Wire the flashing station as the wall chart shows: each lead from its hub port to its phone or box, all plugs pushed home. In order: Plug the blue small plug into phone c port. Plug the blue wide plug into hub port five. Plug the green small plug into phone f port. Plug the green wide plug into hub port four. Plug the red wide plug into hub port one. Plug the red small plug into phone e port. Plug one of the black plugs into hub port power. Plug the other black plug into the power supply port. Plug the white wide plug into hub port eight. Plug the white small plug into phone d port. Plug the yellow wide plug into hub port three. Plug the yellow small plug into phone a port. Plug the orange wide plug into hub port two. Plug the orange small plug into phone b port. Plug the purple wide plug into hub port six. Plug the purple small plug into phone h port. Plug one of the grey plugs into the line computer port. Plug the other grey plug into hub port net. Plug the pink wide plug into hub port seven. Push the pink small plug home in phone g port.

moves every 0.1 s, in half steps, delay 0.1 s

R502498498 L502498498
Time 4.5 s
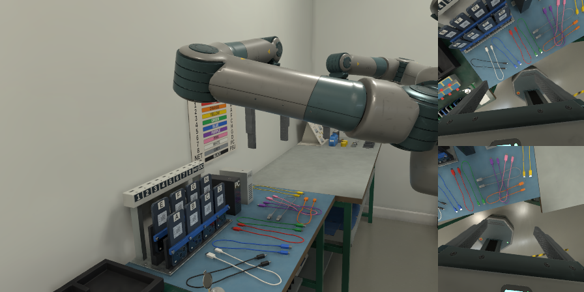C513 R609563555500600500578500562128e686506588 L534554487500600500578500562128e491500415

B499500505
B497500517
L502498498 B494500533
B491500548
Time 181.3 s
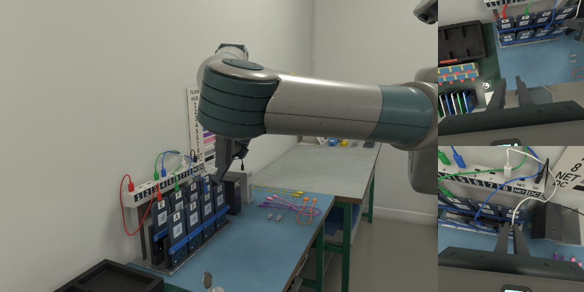C513 R492596536453585523545500589012e588540576 L499560455488599507549500587027e506510367

R502516502503500504500
R504518501503500506500
R504522501503500506500
R504524501503500504500
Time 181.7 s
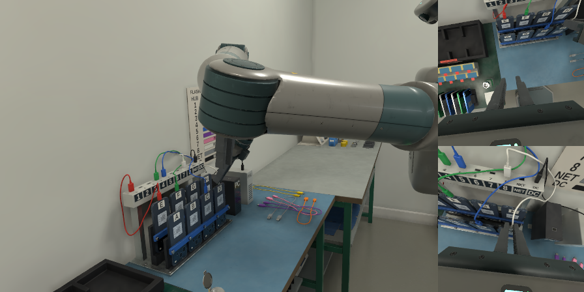C513 R492597536450583525545501589012e588541577 L499560455488599507549500587027e506510367

R504526501502500502500
R502526502
hold
hold
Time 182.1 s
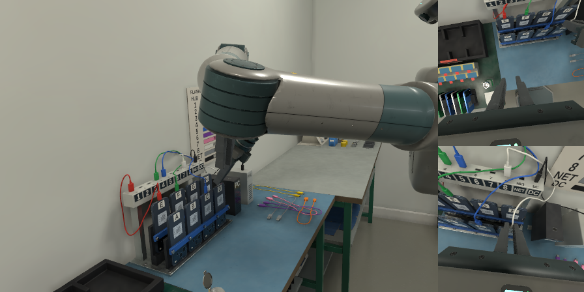C513 R492598536448581526545500589012e589542577 L499560455488599507549500587027e506510367

R502514502
R504508499
R504502499
R504498499
R504496499
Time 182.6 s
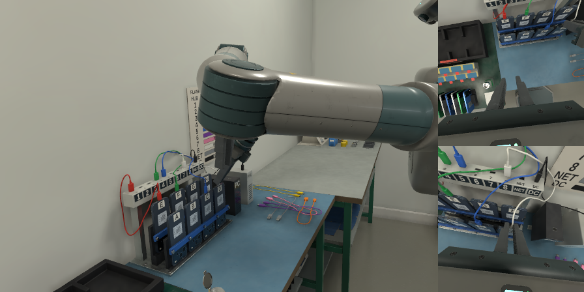C513 R492598536448582526545500589012e589542577 L499560455488599507549500587027e506510367

R504494499
hold
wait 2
R502496500500500500511
R502498500
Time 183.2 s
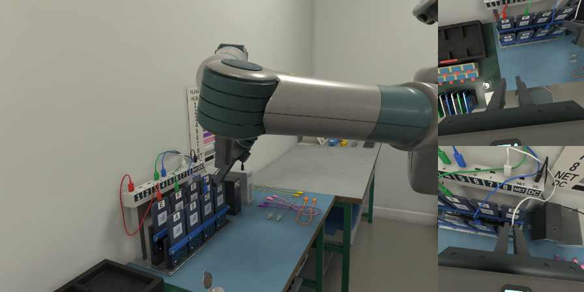C513 R492598536449582526545500589012e588541577 L499560455488599507549500587027e506510367

hold
R506496499
R510486498
R519466493
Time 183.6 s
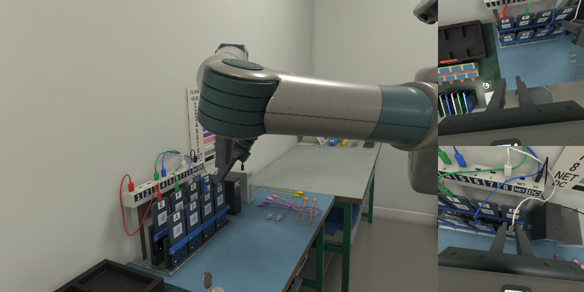C513 R492597535449582526545500589023e588541577 L499560455488599507549500587027e506510367

R527448490
R532428485
R536416484
R548406486497500496500
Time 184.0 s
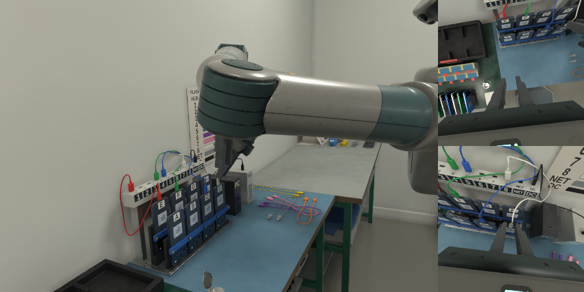C513 R496590534449582526545500589023e589537578 L499560455488599507549500587027e506510367

R563404490495502493500
R591414498491502483500
R616428504486502474500
R638442515482504464500
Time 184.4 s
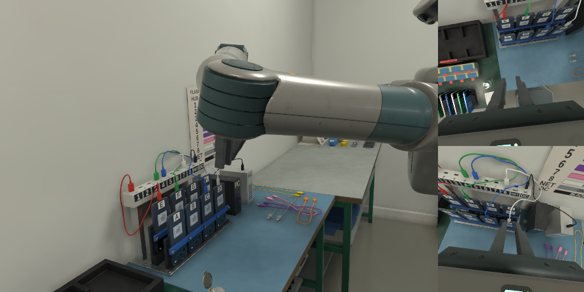C513 R506574532452584524546500589023e591527581 L499560455488599507549500587027e506510367

R649450521479504459500e562444549
R647454524477506459500e566440546
R639458523478506461500e569430542
R612468517483504466500e558444531
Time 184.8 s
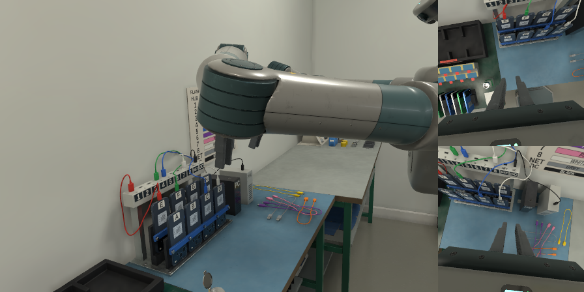C513 R529565535471595515548500588023e601517589 L499560455488599507549500587027e506510367

R581476512488502476500e540466520
R545486505492502485500
hold
hold
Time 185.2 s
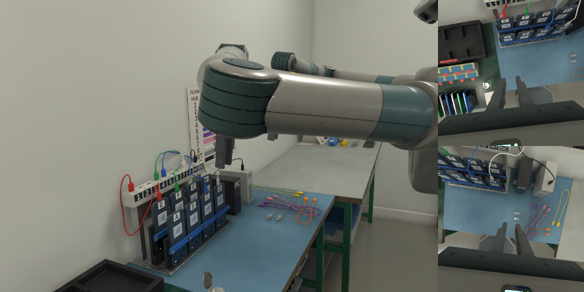C513 R545560537487599507549500587023e610510594 L499560455488599507549500587027e506510367

hold
hold
hold
hold
B500497500
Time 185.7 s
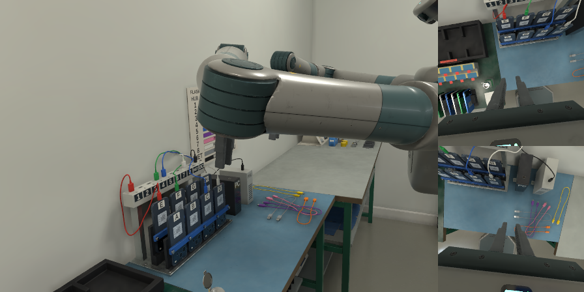C513 R545560537488599507550500587023e610510594 L499560455488599507549500587027e506510367

B499489500
B497478500
B496467500
B495457500
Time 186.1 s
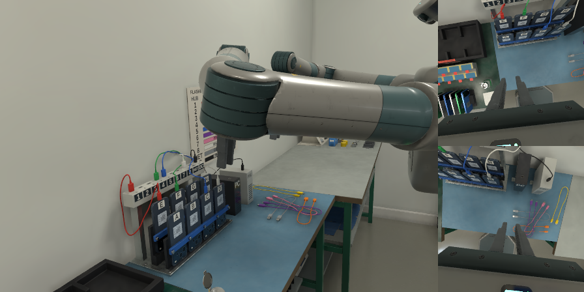C513 R547560540488599507550500587023e613510598 L501560458488599507549499587027e509510371

B494449500
B493443500
B493439501
B493436501
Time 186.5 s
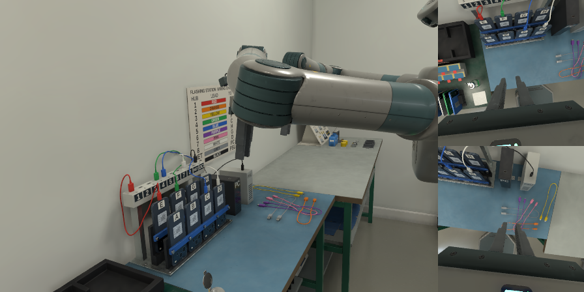C513 R561560559488599507550500587023e626510616 L515560477488599507549500587027e522510389

B493436500
B493438500
B493442500
B494448500
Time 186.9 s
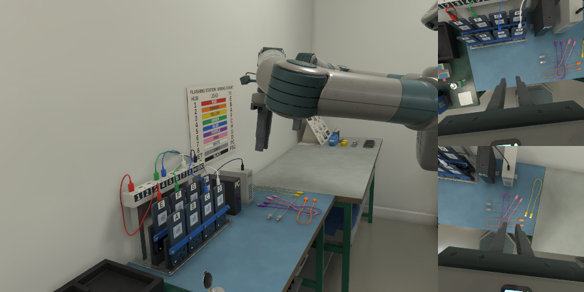C513 R577560582488599506550501587023e642510638 L531560499488599507549500587027e538510411

B495456500
B496465500
B497476500
R499498494 B499487500
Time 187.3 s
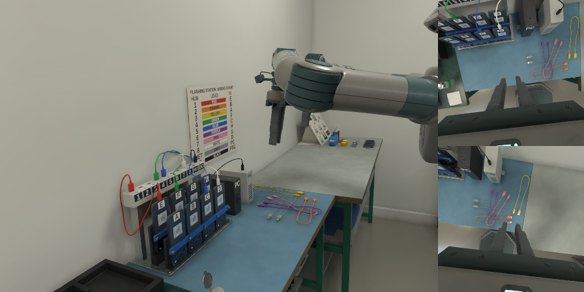C513 R590560599488599506550501587023e654510655 L543559516488599506549501587027e550510427

hold
hold
hold
hold
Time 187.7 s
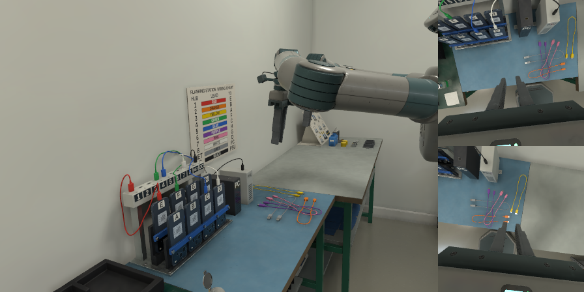C513 R591560601488599506550501587023e656510657 L544560518488599507549500587027e552510430

hold
hold
hold
hold
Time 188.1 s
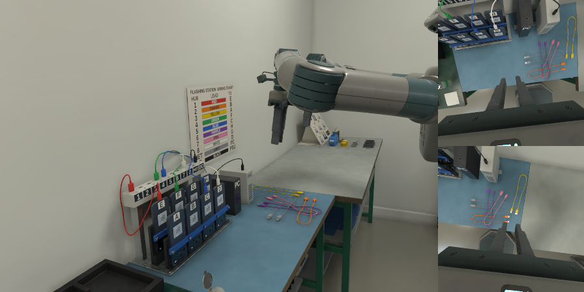C513 R591560601488599506550500587023e656510657 L545560518488599507549500587027e552510430

R501514504497502494506 L495510497503502506519
R501534508492502487500 L489524494506504511500
R501568518484504474500 L474550490514506522500
R498596525478506465500 L461572486519508531500
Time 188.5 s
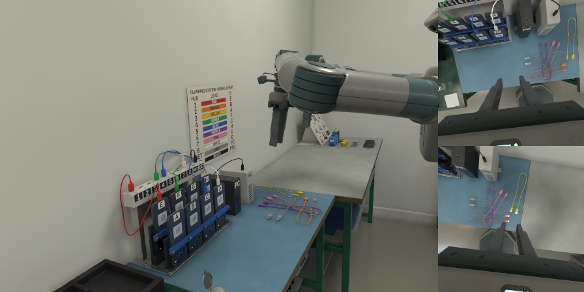C513 R591564601493600504550500586029e655514658 L543562517484598509550500586046e553513426

R495620531473510456500 L455586483524510537500
R493632533470510452500 L454584481524510537500
R495636535468510450500 L465566485521508529500
R497636535468510452500e454582465 L478546489516506522500
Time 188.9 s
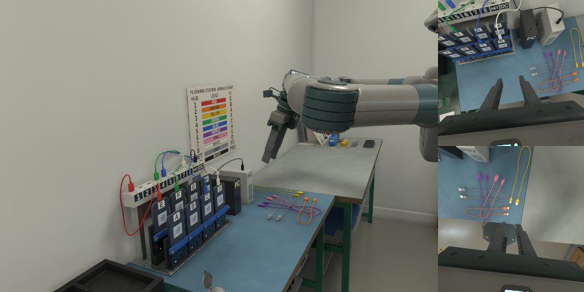C513 R589584607519597487555500584029e650530655 L535577514465591523555500584046e558524413

R495634533469510454500e446566454 L491522495508504513500
R495630533471508460500
R496626527477506469500 L502502500
R499622518485504480500
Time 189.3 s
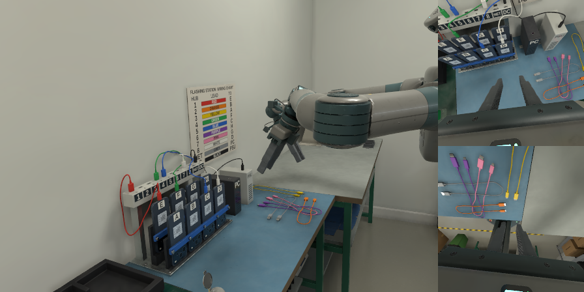C513 R588608613544584467560500580029e641543647 L533581513459587528557500582046e560526410

R502616510492502489500 L502498500
R505604505
R505582503
R502556502
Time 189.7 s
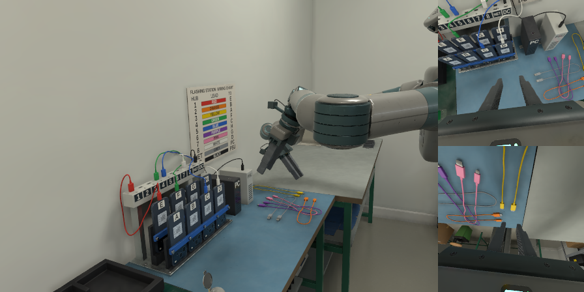C513 R588626614550578462561500579029e638552641 L533582513459587528557500582046e560526410

R502530502
hold
hold
hold
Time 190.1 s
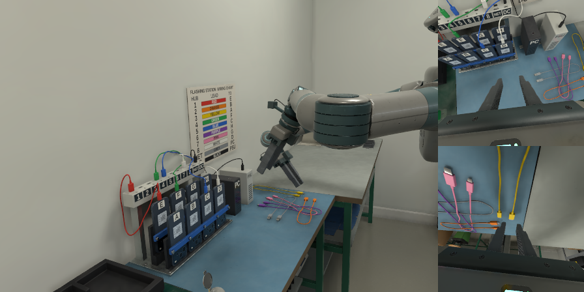C513 R588633614550578462561500580029e637556639 L533581513459587528557500582046e560526409

hold
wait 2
R504498501
hold
hold
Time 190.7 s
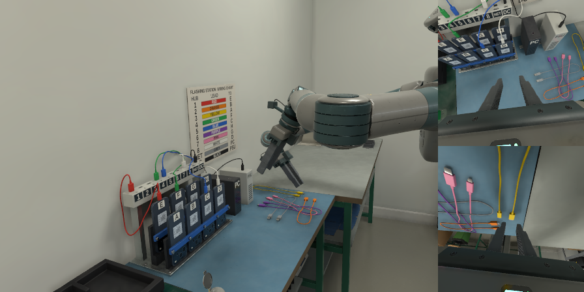C513 R588633615549579463561500580029e637556639 L533581513459587528557500582046e560526410

hold
R504506499
R504514499
R504524499
R504530497500500502500
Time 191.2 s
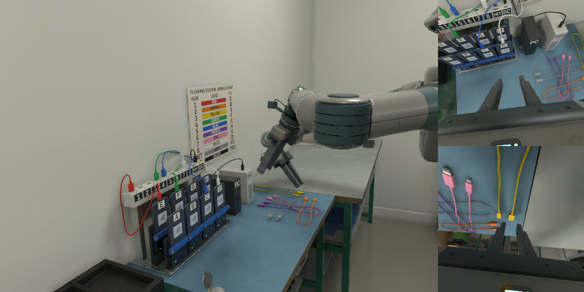C513 R588635615549578462561500580029e637557638 L533581513459587528557500582046e560526410

R504532497
R504530499
R502522502
R502514500
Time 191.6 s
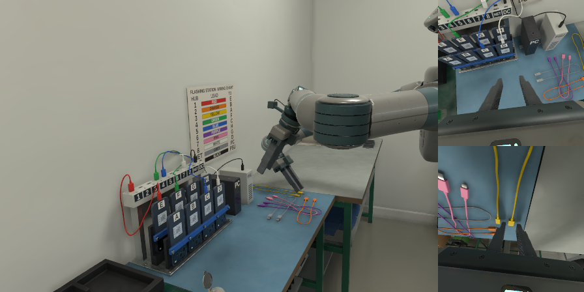C513 R588640614549579463561500580029e637560637 L533581513459587528557500582046e560526410

R502506500
hold
hold
R502498502500502500471
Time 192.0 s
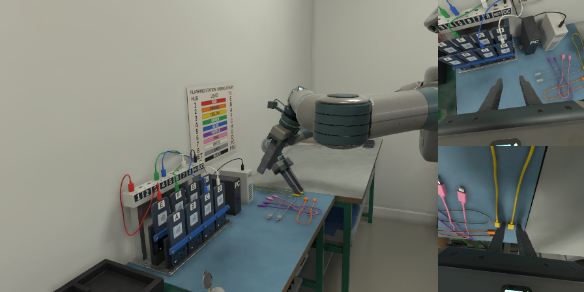C513 R588642614549579463561500580029e636561636 L533581513459587528557500582046e560526410

hold
hold
R504498499
hold
hold
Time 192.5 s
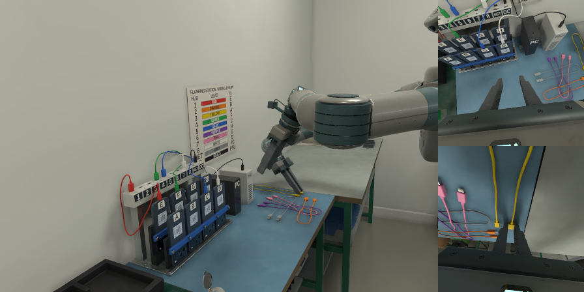C513 R588642614549579462561500579016e636561636 L533581513459587528557500582046e560526410

R504490499
R504480499
R502458500
R502436500500498502500
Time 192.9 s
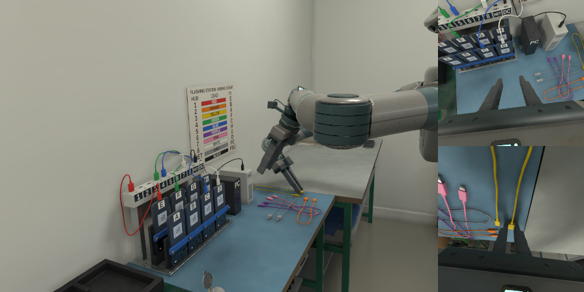C513 R588639614549579462561500579016e637559637 L533582513459587528557500582046e560526410

R501414496503496504500
R500400488505492509500
R494392473513486520500
R487390454519478531500e511416535
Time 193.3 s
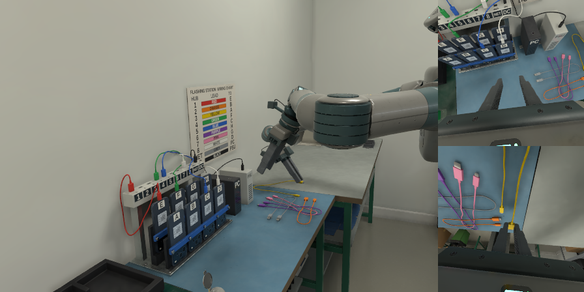C513 R588626613546582466559500581016e639553642 L533582513459587528557500582046e560526410

R482390438525470543500
R479388428526466551500
R474388421525462557500
R471386419523462559500
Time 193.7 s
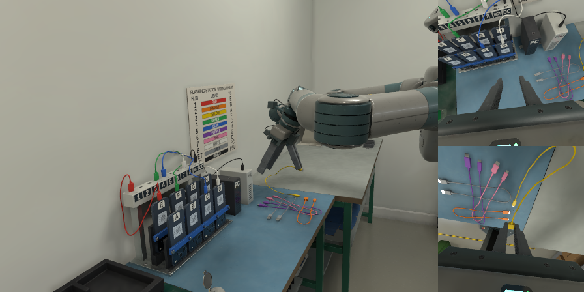C513 R584607602527595487543500590016e642537648 L533581513459587528557500582046e560526409

R469384418519462560500
R469382416516462562500 L504498501
R470380414512462563500 L507502509502504502500
R471376416510462561500 L515506520503510504500
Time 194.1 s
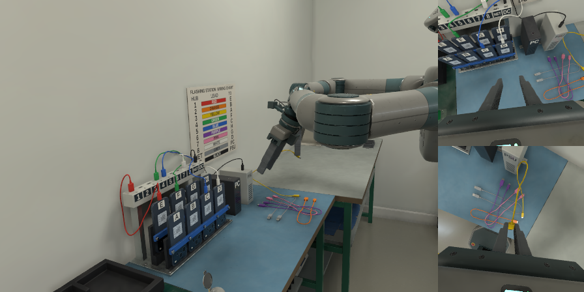C513 R577584586486599502518500598016e642521649 L533582514459587529557500582046e560526410

R476370425506468554500 L533518541505524507500
R481364440503474542500 L551530567507540509500e490520516
R488356461500484528500 L571544590512554510500e488528526
R495350481500490514500 L581548607516562512500
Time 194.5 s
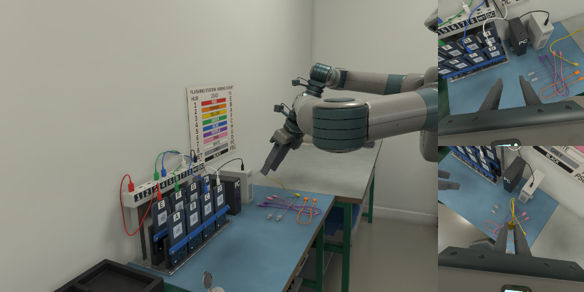C513 R574564575461592501502500600016e642512648 L538586521461584538569500572046e559528411

R501344492 L591554615518566511500
R502342498 L595554617520568511500
R502348500e512412476 L594552611520566509500
R504358499e512420476 L589546602519562507500
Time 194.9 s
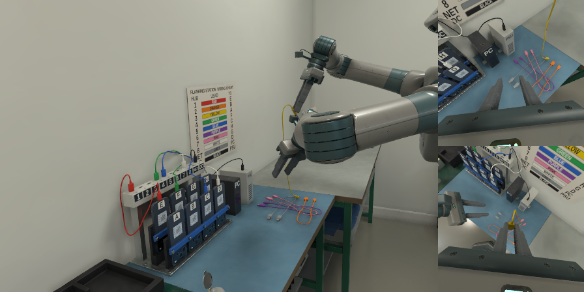C513 R573534574458591500499500600016e645493644 L555596543477576560593500536046e555538419

R504388499e511438480 L571536580517548505500
R504420501 L551526555512534502500
R504456501 L529514530508520501500
hold
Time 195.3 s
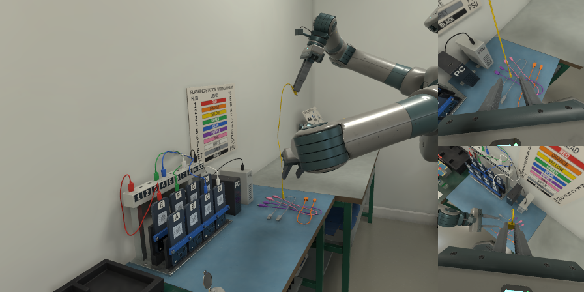C513 R573519574458591499499500600016e646485641 L564602554490571570599500514046e554543424

hold
L502498502
hold
hold
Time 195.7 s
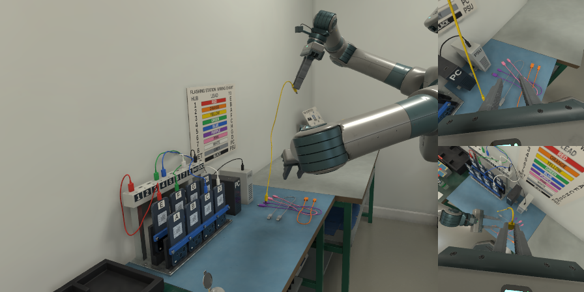C513 R573518574458591500499500600016e646484641 L565602555492570571599500511046e554544425

hold
hold
hold
R502500502
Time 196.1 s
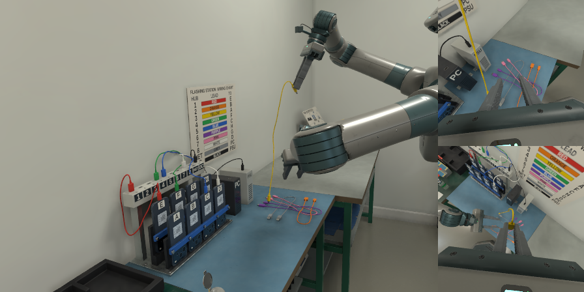C513 R573518574458591500499500600016e646484641 L565602555492570571599500511046e554544425

hold
hold
hold
hold
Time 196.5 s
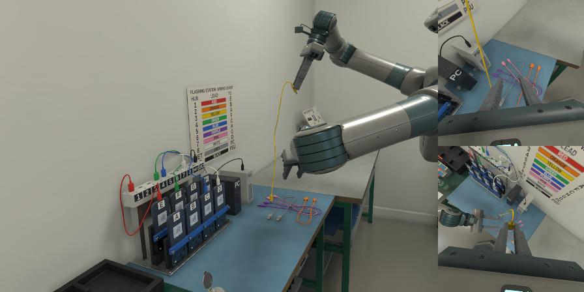C513 R573518574458591500499500600016e646484641 L565602555492570571599500511046e554544425

hold
hold
hold
hold
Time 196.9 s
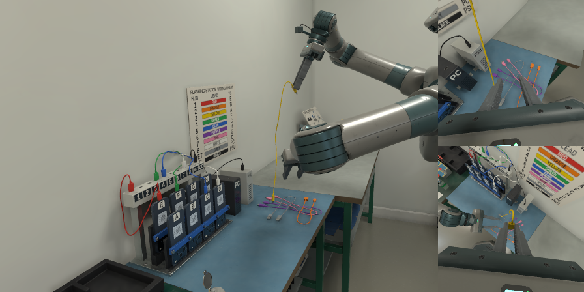C513 R573518574458591500499500600016e646484641 L565602555492570571599500511046e554544425

hold
hold
hold
R504498499
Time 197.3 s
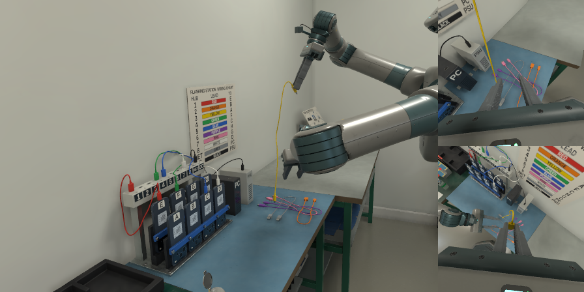C513 R573518574458591500499500600016e646484641 L565602555492570571599500511046e554544425

hold
hold
hold
hold
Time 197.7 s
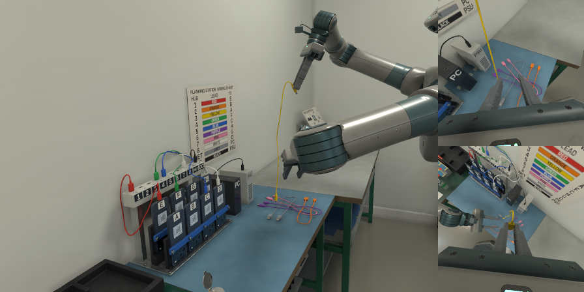C513 R573518574458591500499500600016e646484641 L565602555492570571599500511046e554544425

hold
hold
hold
hold
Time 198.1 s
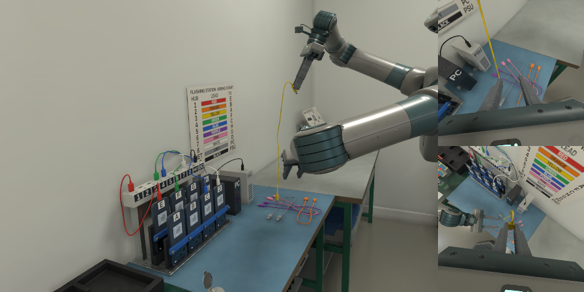C513 R573518574458591500499500600016e646484641 L565602555492570571599500511046e554544425

hold
hold
hold
hold
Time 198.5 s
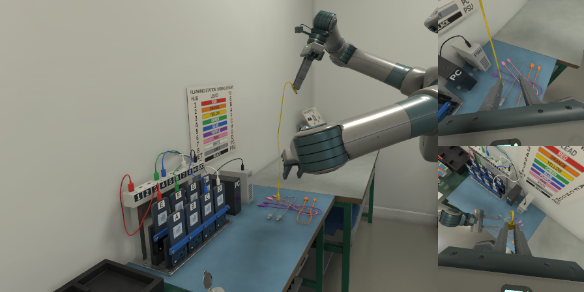C513 R573518574458591500499500600016e646484641 L565602555492570571599500511046e554544425

hold
hold
hold
hold
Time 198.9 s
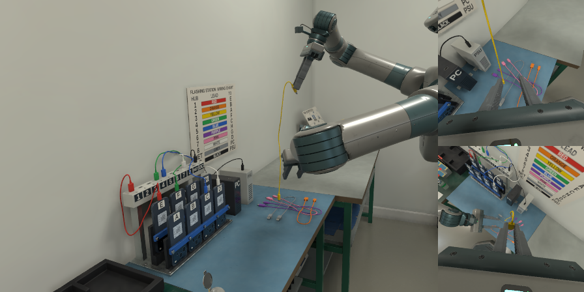C513 R573518574458591500499500600016e646484641 L565602555492570571599500511046e554544425

hold
hold
hold
hold
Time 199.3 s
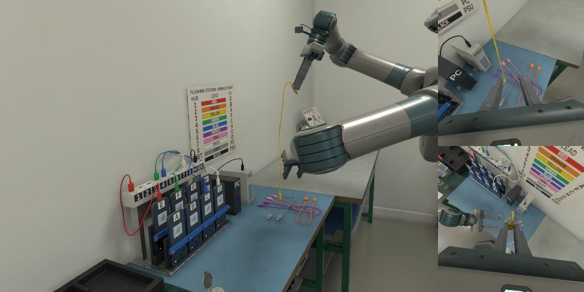C513 R573518574458591500499500600016e646484641 L565602555492570571599500511046e554544425

hold
hold
hold
hold
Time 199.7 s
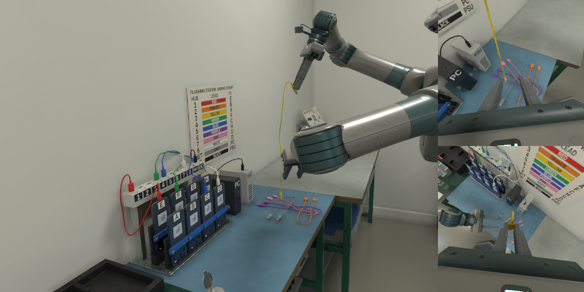C513 R573518574458591500499500600016e646484641 L565602555492570571599500511046e554544425

hold
hold
hold
hold
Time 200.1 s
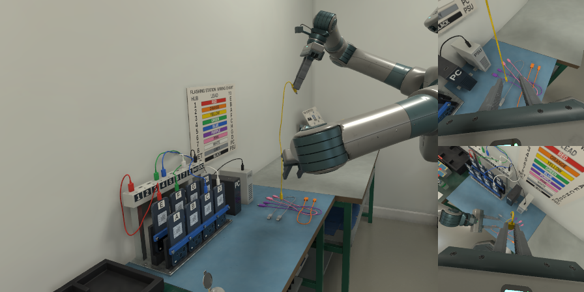C513 R573518574458591500499500600016e646484641 L565602555492570571599500511046e554544425

hold
hold
hold
hold
